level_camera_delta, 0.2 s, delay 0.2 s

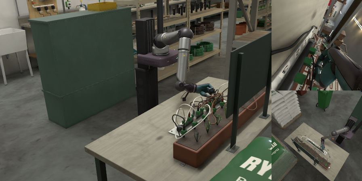R 477 766 1688, 69 29 -66, 69 -3 72, 1, tips 15 36 106, 18 57 109, 7 46 63, -10 43 56, -22 42 51. Base. Camera 845, -2 38 93, 100 6 0

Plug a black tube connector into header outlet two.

R501506500500500500499t504513493i503487491m500500500r500500500l500500500
